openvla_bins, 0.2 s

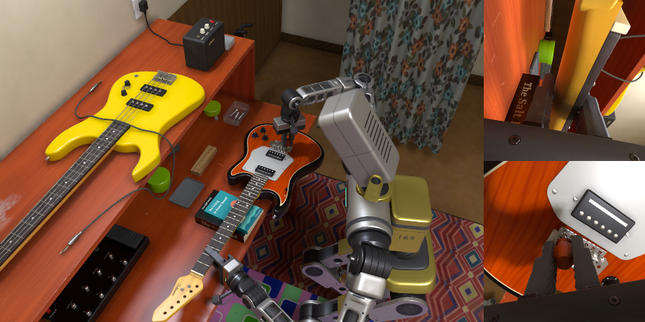R 173 -69 1793, -1 72 70, -94 22 -24, 17. L -103 294 1486, -68 -51 52, 1 -72 -70, 22. Base. Camera 1368, -3 -68 -73

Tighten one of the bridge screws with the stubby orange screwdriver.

128 128 128 130 194 192 1 128 128 128 128 128 128 0 128 128 128
